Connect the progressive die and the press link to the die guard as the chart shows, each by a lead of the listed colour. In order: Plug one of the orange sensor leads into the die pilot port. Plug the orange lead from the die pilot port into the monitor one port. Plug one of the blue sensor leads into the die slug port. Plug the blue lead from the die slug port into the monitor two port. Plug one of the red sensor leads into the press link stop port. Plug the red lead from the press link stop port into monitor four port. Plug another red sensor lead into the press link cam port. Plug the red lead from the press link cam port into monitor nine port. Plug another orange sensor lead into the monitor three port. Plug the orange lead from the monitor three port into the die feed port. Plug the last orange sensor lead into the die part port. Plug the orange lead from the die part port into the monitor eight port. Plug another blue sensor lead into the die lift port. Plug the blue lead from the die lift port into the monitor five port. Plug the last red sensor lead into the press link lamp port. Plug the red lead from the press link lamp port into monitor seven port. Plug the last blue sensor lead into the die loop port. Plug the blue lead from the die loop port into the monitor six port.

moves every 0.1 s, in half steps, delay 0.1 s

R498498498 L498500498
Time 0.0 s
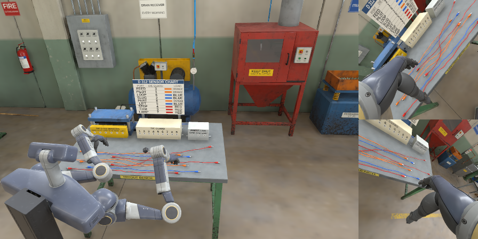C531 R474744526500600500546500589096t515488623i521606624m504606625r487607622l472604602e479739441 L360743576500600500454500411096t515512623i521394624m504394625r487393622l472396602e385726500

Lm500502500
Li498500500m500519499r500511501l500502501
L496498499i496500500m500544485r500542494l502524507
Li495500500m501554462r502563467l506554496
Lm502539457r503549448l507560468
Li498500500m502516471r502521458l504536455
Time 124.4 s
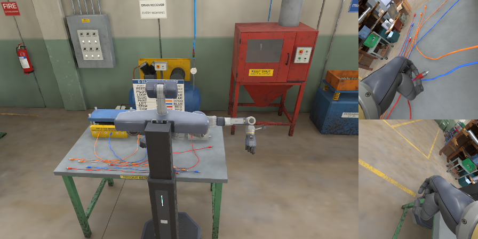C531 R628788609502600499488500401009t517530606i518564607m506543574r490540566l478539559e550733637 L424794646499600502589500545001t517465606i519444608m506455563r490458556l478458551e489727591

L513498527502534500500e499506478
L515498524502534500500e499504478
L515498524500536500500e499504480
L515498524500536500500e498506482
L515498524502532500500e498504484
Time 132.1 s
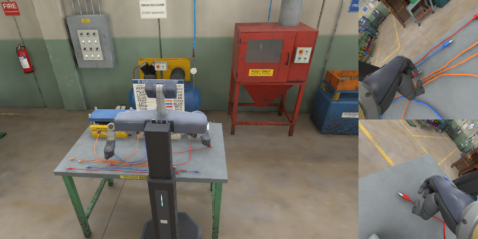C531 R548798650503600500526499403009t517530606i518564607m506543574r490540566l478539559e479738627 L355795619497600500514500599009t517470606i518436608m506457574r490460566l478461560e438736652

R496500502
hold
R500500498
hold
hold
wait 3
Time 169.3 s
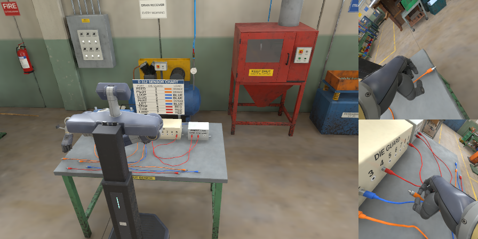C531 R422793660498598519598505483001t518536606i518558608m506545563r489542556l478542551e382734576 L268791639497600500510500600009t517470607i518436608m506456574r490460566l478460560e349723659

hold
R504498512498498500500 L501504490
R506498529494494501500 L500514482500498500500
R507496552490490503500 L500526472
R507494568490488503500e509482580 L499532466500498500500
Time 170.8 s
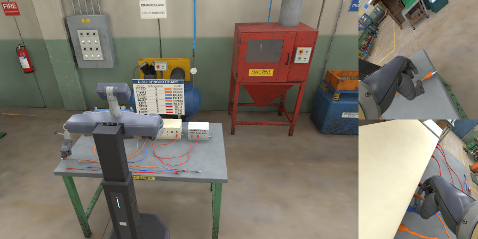C531 R424795685495599510600506492001t518536606i518558608m506545563r489542556l478542551e389732604 L267799631497600501508500600009t517470607i518436608m506456574r490460566l478460560e348728657

R498502518e507492519
R501500522
R500498526
R499500524
R499498522
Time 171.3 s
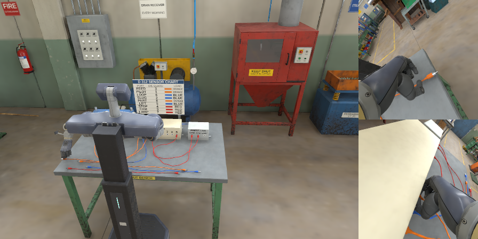C531 R424795687495599509599505491000t516537606i518559608m506545563r489542556l478542551e391731608 L267799630497600501508499600009t517470607i518436608m506456574r490460566l478460560e348728657

hold
hold
hold
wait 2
L501500504
hold
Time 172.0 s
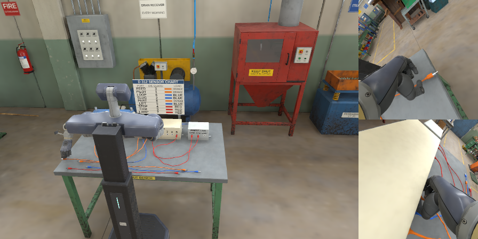C531 R424795687495599510599505491000t514537606i518559609m506545563r489542556l478542551e391731608 L267799630497600501508499600009t517470607i518436608m506456574r490460566l478460560e348728657

hold
L503500504
hold
R498498516 L501502504
R500498502 L490512503498500498500e482500498
R502498488500500500500t504514492i503485491 L478522503
R500500488t501505497i501494497 L476530499
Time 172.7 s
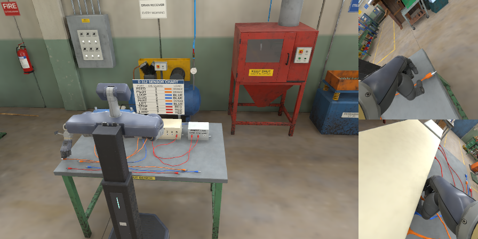C531 R424795687495599511599506492000t516536606i518559609m506545563r489542556l478542551e390731606 L265801631498600500508500600009t517470607i518436608m506456574r490460566l478460560e344729657

R501500490t498499500i499501500 L481534496500498500500
R501498490t498498500i499502500 L491530495
R501496490t498498500i499503500 L499524496t501496500i501504500
R502484486i500502500 L504512497t501495500i501505500
R504470481t500496500i500504500 L504508497
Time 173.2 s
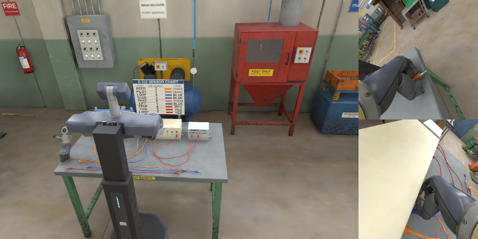C531 R424794685495599510599505491004t514534606i518561609m506545563r489542556l478542551e389730604 L262808631498600499507501600006t517468606i518438607m506456574r490460566l478460560e340733655

R497456466t502496500m500499505r500500503l500498504 Li500504501
R496452452m500500506r500499503l500499503e474480457 Lt500500499i500502499
R495464450t502499500i500500499m500500506r500498507l501498505e476482455 Lt501492495i501509495m500500497r500500497l501500498
R498480458m500500506r500499504l501500503 Lt502485491i503515491e498498500
R501492476m500499505l500500503 Lt502484491i503515492m500500497r500500497l501500497
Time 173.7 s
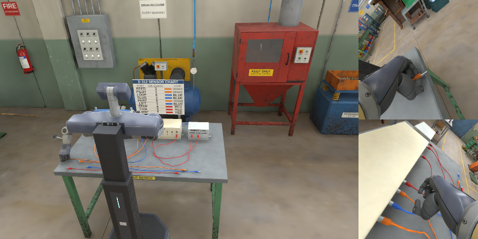C531 R424784675495599510599506491009t516530606i518564608m506545570r490541561l478540555e383726593 L262808631498600499506501600002t518465604i519442605m507456572r490460564l479460559e340733655

Rr500500502l500500502 Lt502483492i503515493m500500497r500500497
Lm500500497r500500497l500500498
Rr500500502l501500501 Li503516493m500500497r500500497l500500498
Rr500500502l501500501 Li503516492m500500497r500500497l500500498
hold
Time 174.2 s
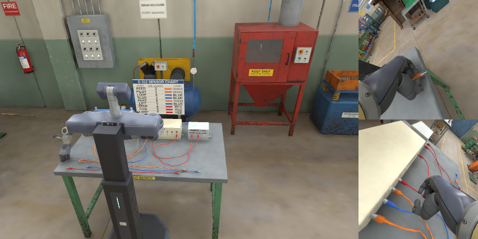C531 R424784673495599510599505491008t517530606i518564608m506544574r490541564l478540558e383726593 L262808631497600499507501600000t517464605i519442606m507456567r490460560l479460555e340733655

R498498500l500499501 Lm500500497r500499497l500499498
hold
hold
Rr500500501 Lt503484490m500499498r499499499l500499498
Rl501500500
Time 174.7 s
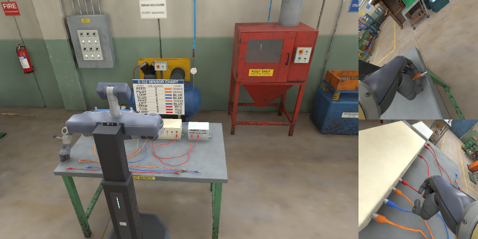C531 R423784673495599510599505491008t517530606i518564608m506544574r490541566l478539559e383726593 L262808631497600499506501600000t517464605i519442606m507456564r490459557l478459552e340733655

hold
R503500494500502500500 Lr500498499
R508500487500506500500
R519502475500514500500
R531504461500522500500
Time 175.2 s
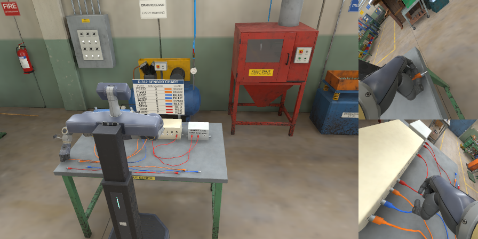C531 R425784671496599510599505486008t517530606i518564608m506544574r490541566l479539559e383727592 L262808631497600499506501600001t518464605i519442606m507455563r490457556l478458551e340733655

R541504448498528500500
R548506439498534500500
R552506436498538500500e498498498
R552506436496538501500
R550506437496536501500
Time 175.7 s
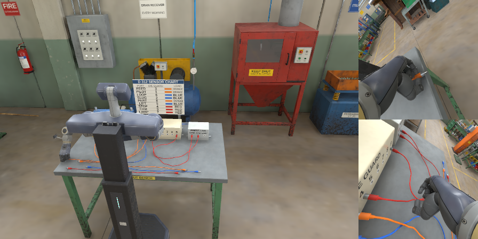C531 R438786655498600509589505455008t517530606i518564608m506544574r490541566l479539559e382727590 L262808631497600499506501600001t518464605i519442606m507455563r490457556l478458551e340733655

R552508436498536500500
R552508434498536500500e503500510 L502500502
R552508434498538500500e504498516 L502488502
R550508437498538500500e509504521 L504466501500504500500
R552510436496536501500e509506523 L506440503500506500500
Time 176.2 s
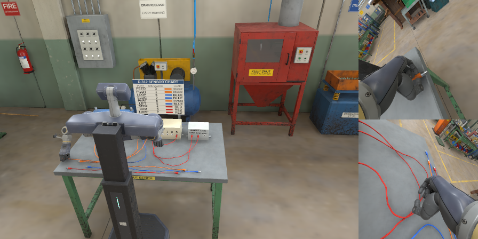C531 R452788637501600508567505426008t517530606i518564608m506544574r490541566l479539559e383728593 L262805631498600499508501600001t518464605i519442607m507455563r490457556l478458551e341731656

R556510434498536500500e512504529 L514438510502514500500
R554512434498536502500 L523458521502526500500
R552512436498536500500 L530480528500534500500
R552512436496538501500 L531492532500536498500e557490500
R552514434496538501500 L529496532502534498500
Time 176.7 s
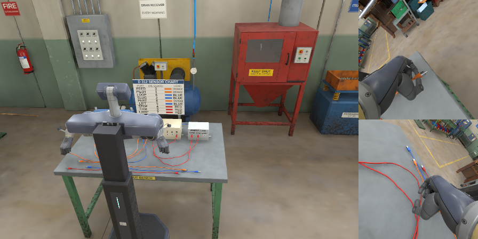C531 R465791621502600505541504409008t517530606i518564608m506544574r490541566l479539559e387730600 L267796637498600501529500596001t518464605i519442607m507455563r490457556l478458551e352727658

R552514434498536500500 L531496532502534498500
R552514436498536500500 L530496530502536500500
R554514436498536500500e553516561 L530496530502536500500
R554514434498536500500 L531496532502536498500
R552516434498538500500 L531496532502536498500
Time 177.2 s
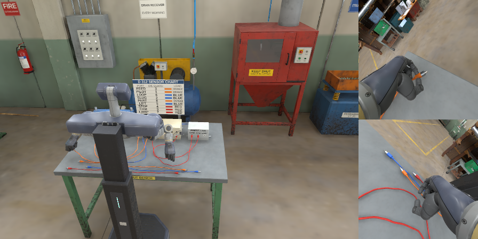C531 R481796602503600502503502400008t517530606i518564608m506544574r490541566l479539559e401736618 L276795648501600502562498578001t518464605i519442607m507455563r490457556l478458551e369725656

R548514439498536500500 L530496530502534500500e545490488
R545512445498530500500 L530496530502534500500e541486488
R537510457498524500500 L528496530502536500500e541488486
R522506471500516500500 L529496532502536500500e537486487
R512502482500508500500 L529496532502536498500
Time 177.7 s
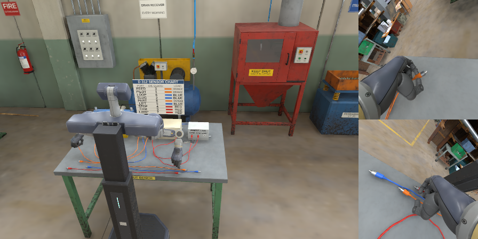C531 R492799589502600500476500403008t517530606i518564608m506544574r490541566l479539559e419743629 L284794657502600503585496552001t518464605i519442607m507455563r490457556l478458551e380721652

L528496530502536498500
R500500498 L528498530502536500500
L528498530502534500500
L529496532502534498500e521480491
L529496532502536498500e517474494
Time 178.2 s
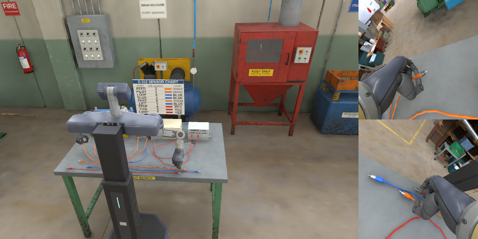C531 R492799588502600499475500403008t517530606i518564608m506544574r490541566l479539559e420743629 L292794666505600503598494521001t518464605i519442607m507455563r490457556l478458551e387717649

L526496531502534500500e515474494
L524496527502530500500
L519498518502522498500
L510498511502514498500t503484492i503516490
L505498505502508500500
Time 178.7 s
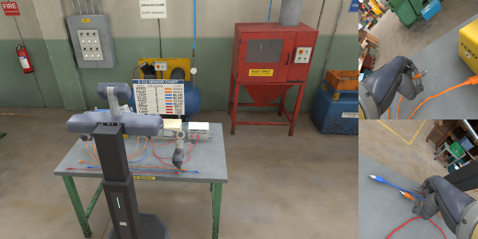C531 R492799588502600499475500403008t517530606i518564608m506544574r490541566l479539559e420743629 L298793673507600503600493496001t518464605i519442607m507455563r490457556l478458551e390711648

hold
L502500500
hold
L500500498500502500500
hold
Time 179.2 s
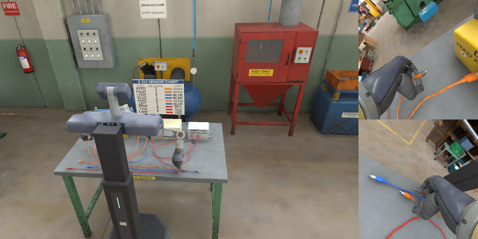C531 R492799588502600499475500403008t517530606i518564608m506544574r490541566l479539559e420743629 L298793674507600503600493494001t518465606i519443606m507455563r490457556l478458551e390711648

hold
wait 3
L499498494t502483490
hold
L499498496
hold
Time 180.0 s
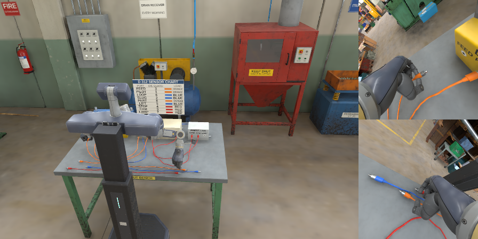C531 R492799588502600499475500403008t517530606i518564608m506544574r490541566l479539559e420743629 L298793673507600503600493493001t518465605i519442606m507455563r490457556l478458551e390711648

hold
L502500512
L504500528
L505502550500502500500
L505504566500504500500e489520506
L507508566e483520508
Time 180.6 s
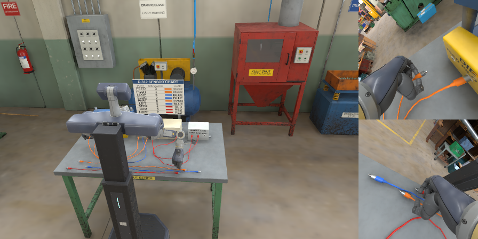C531 R492799588502600499475500403008t517530606i518564608m506544574r490541566l479539559e420743629 L299794684507600503599493492001t518465605i519442606m507455563r490457556l478458551e389714648

L506508558500502500500e485524506
L504508544e485520506
L504506532
L503502524
L502498518
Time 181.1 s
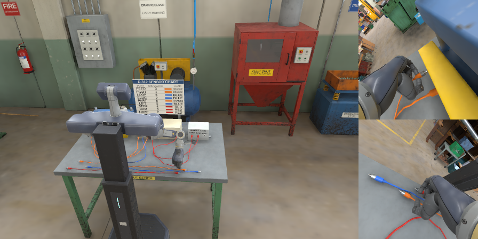C531 R492799588502600500475500403008t517530606i518564608m506544574r490541566l479539559e420743629 L301796696507600503599493491001t518465605i519442606m507455563r490457556l478458551e385719650

L502498516
L504498514
L504498512
L504498514
L506498517
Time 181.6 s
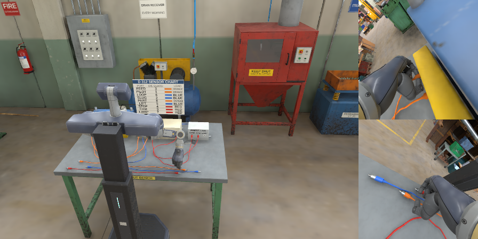C531 R492799588502600500475500403008t517530606i518564608m506544574r490541566l479539559e420743629 L301796699507600502599493492001t517465605i519442606m507455563r490457556l478458551e384721650

L509496521
L509496523
L510496527
hold
hold
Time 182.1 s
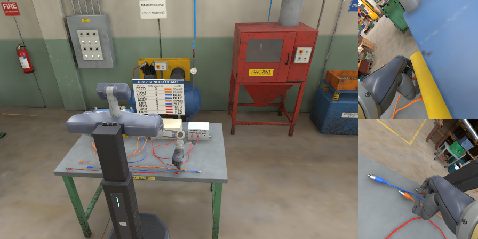C531 R492799588502600500475500403008t517530606i518564608m506544574r490541566l479539559e420743629 L301796701507600502599493492001t516464605i519442607m507455563r490457556l478458551e383722650

hold
R513498504 L504496501e500494502
R525492509 L500498488500500500500t504487494i503513493e502490502
R548486514500498500500 L500498488t501496498i501505498
R569480517500496500500 Lt498501500i500499500
